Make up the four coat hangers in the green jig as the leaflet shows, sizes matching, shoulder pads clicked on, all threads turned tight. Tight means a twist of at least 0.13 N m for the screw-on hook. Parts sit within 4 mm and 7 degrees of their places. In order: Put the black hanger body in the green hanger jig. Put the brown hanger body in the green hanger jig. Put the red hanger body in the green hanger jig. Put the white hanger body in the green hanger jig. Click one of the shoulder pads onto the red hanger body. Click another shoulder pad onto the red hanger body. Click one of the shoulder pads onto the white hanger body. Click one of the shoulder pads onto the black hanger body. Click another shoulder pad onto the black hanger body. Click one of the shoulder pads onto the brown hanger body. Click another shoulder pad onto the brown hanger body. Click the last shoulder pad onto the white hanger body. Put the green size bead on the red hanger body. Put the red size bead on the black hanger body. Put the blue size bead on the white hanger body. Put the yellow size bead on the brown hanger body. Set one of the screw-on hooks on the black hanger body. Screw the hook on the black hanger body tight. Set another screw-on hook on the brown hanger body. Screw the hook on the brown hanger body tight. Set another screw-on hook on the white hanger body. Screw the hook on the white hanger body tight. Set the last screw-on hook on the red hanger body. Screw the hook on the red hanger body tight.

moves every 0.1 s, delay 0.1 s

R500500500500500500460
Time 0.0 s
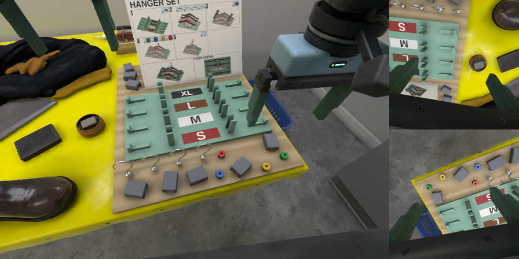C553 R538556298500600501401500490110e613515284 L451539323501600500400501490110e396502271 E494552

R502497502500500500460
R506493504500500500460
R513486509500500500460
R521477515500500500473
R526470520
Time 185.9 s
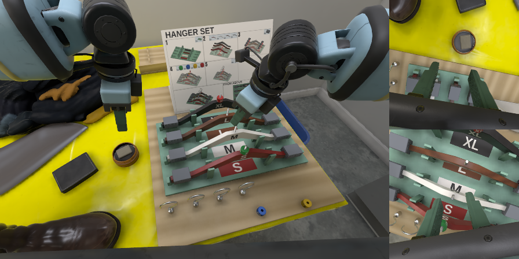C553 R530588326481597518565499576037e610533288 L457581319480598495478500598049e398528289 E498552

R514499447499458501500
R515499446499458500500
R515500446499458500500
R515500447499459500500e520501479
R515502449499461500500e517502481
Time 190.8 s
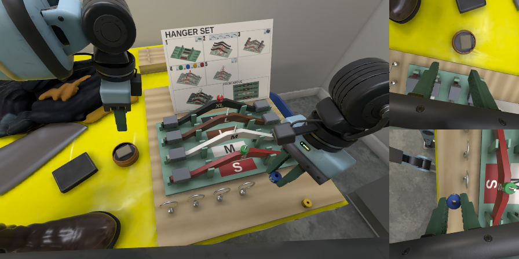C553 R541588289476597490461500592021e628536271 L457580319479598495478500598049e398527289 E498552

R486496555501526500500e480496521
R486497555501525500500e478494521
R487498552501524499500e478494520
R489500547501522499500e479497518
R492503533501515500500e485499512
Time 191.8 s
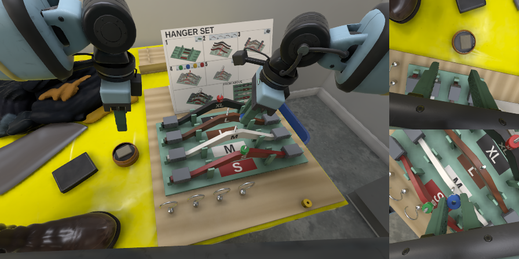C553 R532587327475597505521500598021e612534286 L457581319479598495478500598049e398527289 E498552

R495504500
R491507501
R491509501
R494509500
R497509500
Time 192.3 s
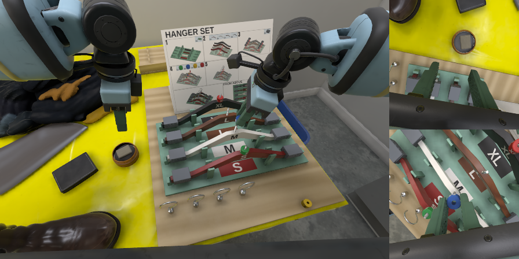C553 R529590327475597505521500598021e610536287 L457581319479598495478500598049e398527289 E498552

R499508500
R500508500
R500506500
R500503500
R500501500
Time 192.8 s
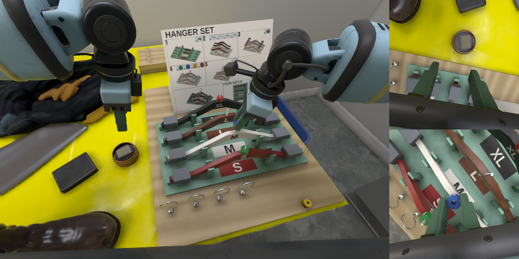C553 R528593328475597505521500598021e610538288 L457581319479598495478500598049e398527289 E498552

hold
hold
R500506500
R500512500
R500515500
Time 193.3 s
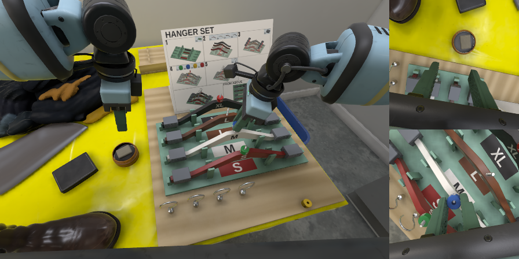C553 R528595328475597505521500598021e610538288 L457581319479598495478500598049e398527289 E498552

R500513500500500500513
R500508499
hold
hold
R500499500
R500492501
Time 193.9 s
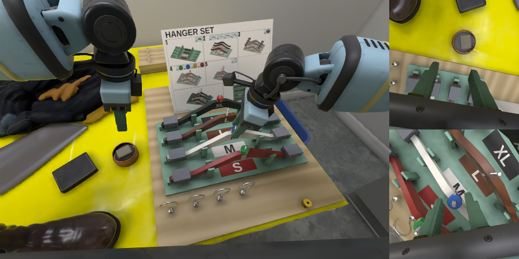C553 R528600327475597505521500598034e610541288 L457581319479598495478500598049e398527289 E498552

R501483501
R502472499500498500500
R505468494500496499503e504481496
R514480487501490498500
R524499478501484497500
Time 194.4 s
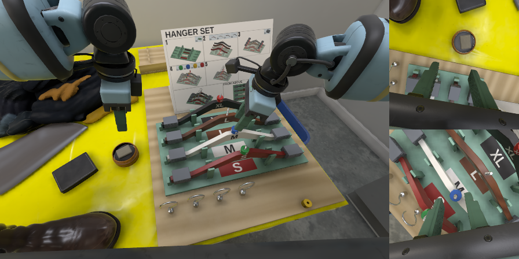C553 R529589326475597505518500598034e611535287 L457581319479598495478500598049e398527289 E498552

R532515470501479496500
R536523467502477495500
R537527465502476494500
R537527465502475494500
R537528465502475494500
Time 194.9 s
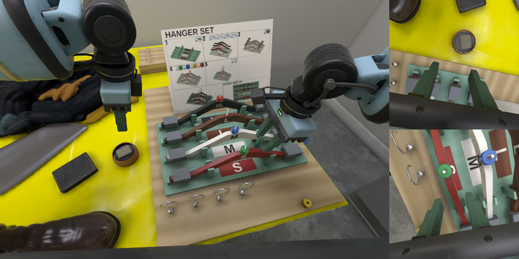C553 R546596311483598501481496598037e624538275 L457581319479598495478500598049e398528289 E498552

R537527466502476494500
R538527466501476494500
R537527466501475494500
R536525468502476495500
R532523470501479495500
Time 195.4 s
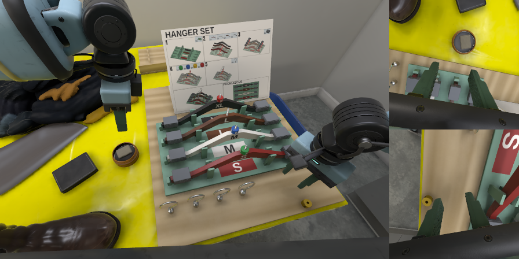C553 R568613291495600499435497576037e638545253 L457581319480598495478500598049e398528289 E498552

R524517478501484496500
R515511487501490497500
R507505494
hold
R500500500499500500500
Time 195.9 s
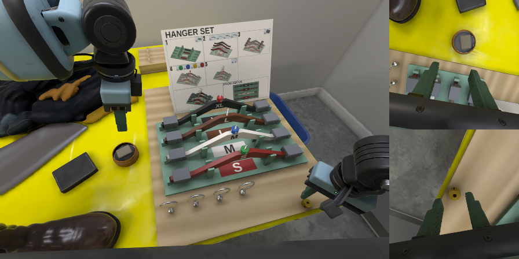C553 R577619283500600500421500561037e642546245 L457581319479598495478500598049e398528289 E498552

hold
R500500501500500500500
hold
R500505501
R500511501e499500504
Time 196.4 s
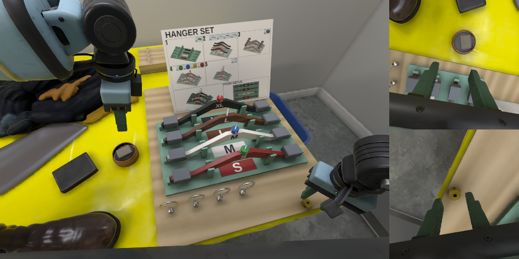C553 R577619283500600500421500561037e641546245 L457581319479598495478500598049e398528289 E498552

R501516501e498502505
R501517502e498503505
R500514501
R500510500
hold
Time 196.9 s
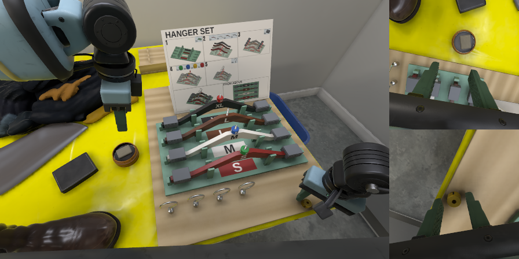C553 R577627284500600500421500561037e640547248 L457581319479598495478500598049e398528289 E498552

R500501500
hold
R500500500500500500463
hold
hold
hold
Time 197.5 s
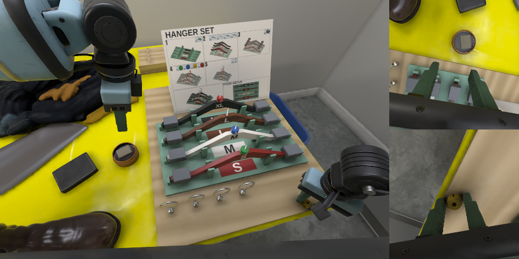C553 R577628283500600500421500561023e640548248 L457581319479598495478500598049e398528289 E498552

hold
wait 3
R499493501
R497485503500502500500
R491476511500508500500
R484470519500514500500
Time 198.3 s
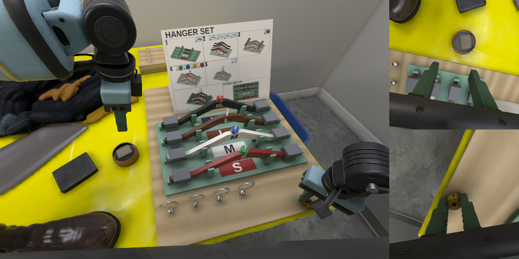C553 R577625284500600500421500562021e640547247 L457581319479598495478500598049e398528289 E498552

R475470529500521500500
R469473536500526500500e479490543
R467474539500528500500e474489545
R467474539501529500500e472490541
R467475538501529500500e470490538
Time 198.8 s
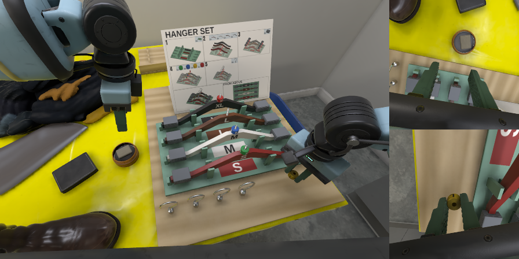C553 R564610299500600500451500587021e632542265 L457581319479598495478500598049e398527289 E498552

R467475539500529500500e466488537
R467474539500529500500
R467474539501529500500
R467475539501529500500
R467475539500529500500
